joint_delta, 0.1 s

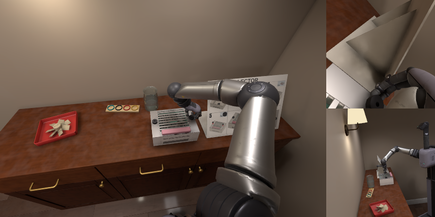R joints 126 62 32 93 87 97 -30, 416 -423 955, -1 0 -100, -60 -80 0, 18, tips 14 22 104, 20 52 105, 5 54 106, -9 34 50. Torso joints 810. Base. Head -33 46. Camera 119 -47 1484, 58 -38 -72, -55 -83 0

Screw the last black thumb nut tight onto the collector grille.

R412444544316707559699485t499515496i498494498m500489496r500501498 B500500500
